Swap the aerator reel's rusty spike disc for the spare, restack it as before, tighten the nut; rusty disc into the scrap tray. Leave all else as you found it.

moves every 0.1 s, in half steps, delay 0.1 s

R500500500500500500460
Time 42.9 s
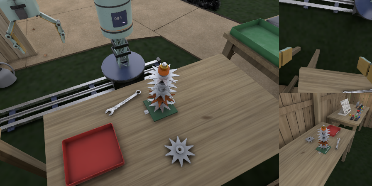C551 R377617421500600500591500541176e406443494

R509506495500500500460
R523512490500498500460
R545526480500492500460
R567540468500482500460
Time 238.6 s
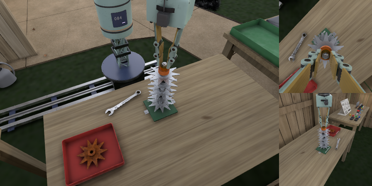C551 R523602372500600500592500461027e486465472

R500502500500418500500
R500500500500420500500
R500500500500420500500
R500500500500418500500
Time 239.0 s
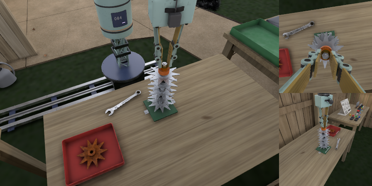C551 R523602372500600500596500529027e486465472

R500500500500418500500
R500500500500420500500
R500500500500420500500
R500500500500418500500
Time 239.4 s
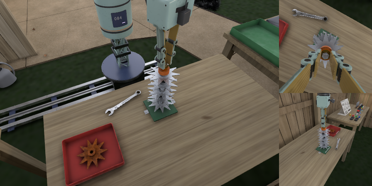C551 R523602372500600500567500574027e486465472

R500500500500418500500
R500500500500418500500
R500500500500418500500
R500500500500418500500
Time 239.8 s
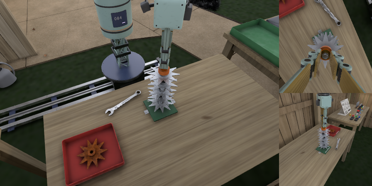C551 R523602372500600500511500599027e486465472

R500500500500420500500
R500500500500418500500
R500500500500418500500
R500500500500420500500
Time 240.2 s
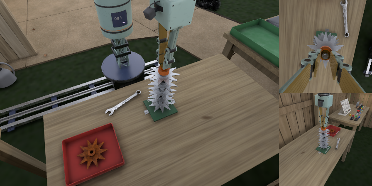C551 R523602372500600500452500587027e486465472

R500500500500424500500
R500500500500432500500
R500500500500454500500
hold
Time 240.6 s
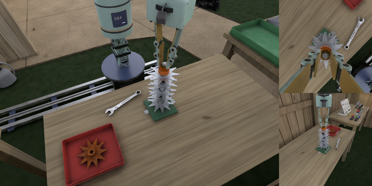C551 R523602372500600500414500550027e486465472

hold
R500500500500500500486
hold
hold
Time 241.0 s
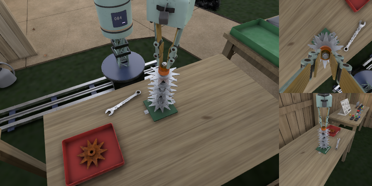C551 R523602372500600500411500547026e486465472

hold
hold
R500500500500522500500
R500500500500556500500
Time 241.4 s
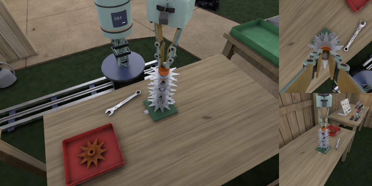C551 R523602372500600500415500552018e486465472

R500500500500576500500
R500500500500580500500
R500500500500582500500
R500500500500582500500
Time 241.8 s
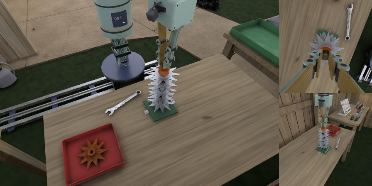C551 R523602372500600500459500591018e486465472

R500500500500580500500
R500500500500582500500
R500500500500582500500
R500500500500582500500
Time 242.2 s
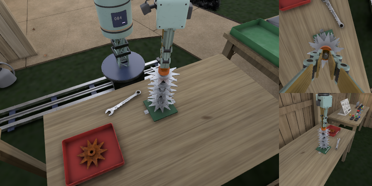C551 R523602372500600500512500599018e486465471

R500500500500582500500
R500500500500580500500
R500500500500580500500
R500500500500582500500
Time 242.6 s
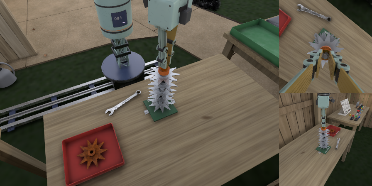C551 R523602372500600500567500575018e486465471

R500500500500582500500
R500500500500582500500
R500500500500580500500
R500500500500580500500
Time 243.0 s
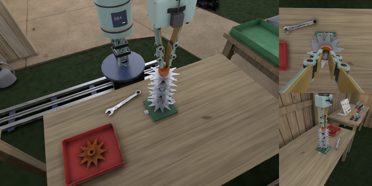C551 R523602372500600500598500522018e486465471

R500500500500582500500
R500500500500582500500
R500500500500580500500
R500500500500582500500
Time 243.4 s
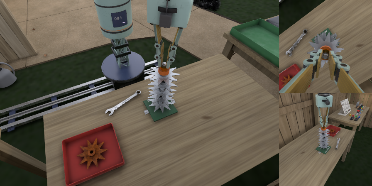C551 R523602372500600500589500455018e486465471

R500500500500582500500
R500500500500582500500
R500500500500580500500
R500500500500582500500
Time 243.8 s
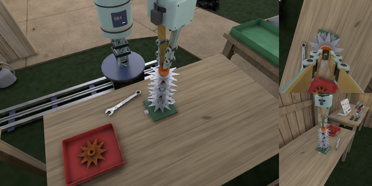C551 R523602372500600500553500415018e486465472

R500500500500582500500
R500500500500582500500
R500500500500582500500
R500500500500580500500
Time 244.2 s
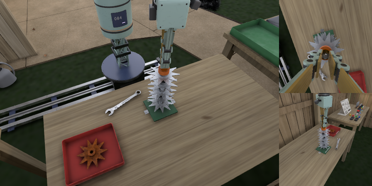C551 R523602372500600500485500401018e486465472

R500500500500580500500
R500500500500582500500
R500500500500578500500
R500500500500570500500
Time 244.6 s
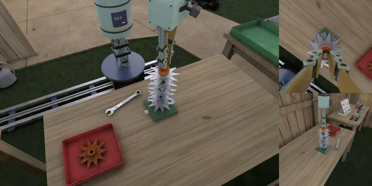C551 R523602372500600500437500422018e486465472

R500500500500556500510
R500500500500530500508
hold
R500500500500500500500
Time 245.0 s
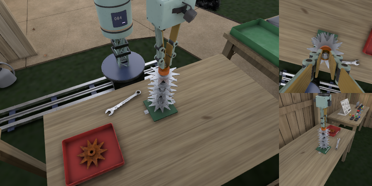C551 R523602372500600500415500447027e486465472

R500500500500490500500
R500500500500460500500
R500500500500432500500
R500500500500420500500
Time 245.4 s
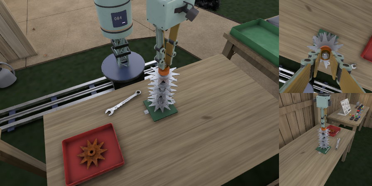C551 R523602372500600500427500432027e486465472

R500500500500418500500
R500500500500418500500
R500500500500418500500
R500500500500420500500
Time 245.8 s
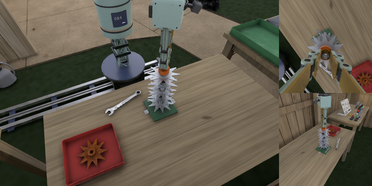C551 R523602372500600500488500401027e486465472

R500500500500420500500
R500500500500420500500
R500500500500420500500
R500500500500420500500
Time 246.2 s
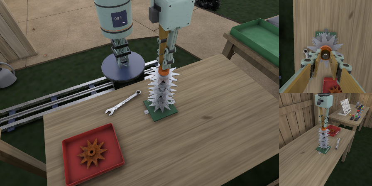C551 R523602372500600500540500408027e486465472

R500500500500420500500
R500500500500420500500
R500500500500420500500
R500500500500420500500
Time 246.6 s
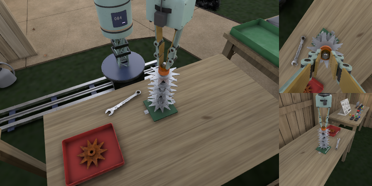C551 R523602372500600500585500448027e486465472

R500500500500420500500
R500500500500420500500
R500500500498420501500
R500500500498418501500
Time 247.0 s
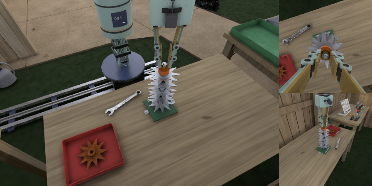C551 R523602372500600500600500506027e486465471

R501500502500418500500
R500500500500420500500
R500500500500420500500
R500500500500420500500
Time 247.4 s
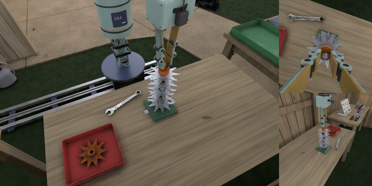C551 R523602372500600500573500568027e486465472

R500502500500420500500
R500500500500420500500
R500500500500424500500
R500500500500432500500
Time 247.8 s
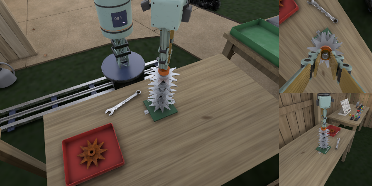C551 R523602372500600500528500596027e486465472

R500500500500446500500
R500500500500470500500
R500500500
hold
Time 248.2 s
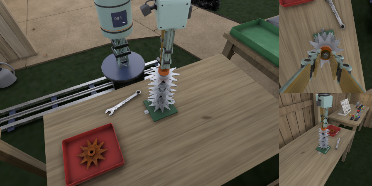C551 R523602372500600500496500600027e486465471

hold
R500500500500502500486
hold
hold
hold
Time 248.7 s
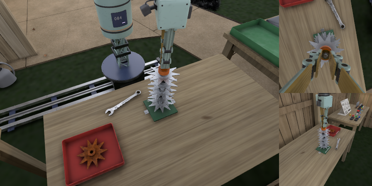C551 R523602372500600500497500600019e486465471

R500500500500510500500
R500500500500540500500
R500500500500568500500
R500500500500580500500
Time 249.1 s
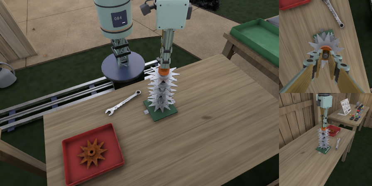C551 R523602372500600500517500599018e486465471

R500500500500580500500
R500500500500580500500
R500500500500580500500
R500500500500580500500
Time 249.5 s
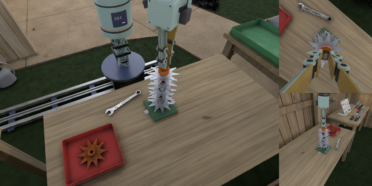C551 R523602372500600500571500571018e486465472

R500500500500580500500
R501500502500580500500
R501500502500580500500
R500500500500580500500
